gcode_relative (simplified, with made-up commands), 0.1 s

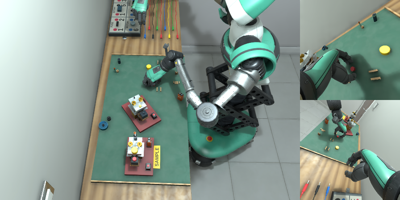R 551 -182 193, 0 0 -100, 22 97 0, 19, tips 15 30 124, 24 64 125, 6 64 125, -10 40 66, -22 39 59. L 493 126 31, 0 0 -100, -97 -25 0, 37, tips 15 -21 124, 24 -73 126, 6 -73 125, -10 -40 66, -21 -39 59. Base. Camera 484 1014 1157, 2 -57 -82, -100 -2 0

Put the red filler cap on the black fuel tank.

T1 G91 G1 X0.0 Y0.0 Z0.0 A0.0 B0.0 C0.0 S18.9
T2 G91 G1 X-0.8 Y0.2 Z-1.4 A0.0 B0.0 C0.0 S37.6
